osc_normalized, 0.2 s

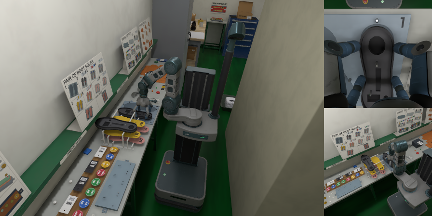R 43 -395 899, 0 -4 -100, 73 -68 3, 100, tips 0 -61 158, 55 0 158, 0 58 158, -55 0 157. Base. Camera 1297 12 1855, -81 -16 -56, -23 97 5

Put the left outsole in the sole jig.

[-0.003, 0.000, 0.000, 0.000, 0.000, 0.000, -0.06, 0.000, 0.000, 0.000, -0.001, -0.006, -0.004, 0.000, 0.000, 0.000, 0.000, -0.006, 0.000, 0.000, 0.000, 0.000]
